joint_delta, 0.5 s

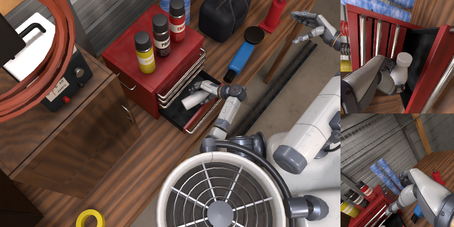R joints 36 44 -13 114 -109 52 -111, 508 -99 534, 19 93 -31, 98 -17 8, 96, tips 15 -12 123, 21 106 124, 4 106 125, -13 107 122, -28 104 102. L joints 14 13 -33 92 -38 -97 40, 429 245 167, -17 59 -79, -90 -42 -12, 48, tips 15 -16 124, 21 -78 125, 4 -79 125, -13 -73 121, -27 -88 110. Torso joints 810. Camera -136 392 1432, 36 0 -93, -9 -100 -3

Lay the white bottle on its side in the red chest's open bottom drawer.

R499500501500500500500500 L517490473388457552550485t500472493i499517497m500510498r500502499l500499500
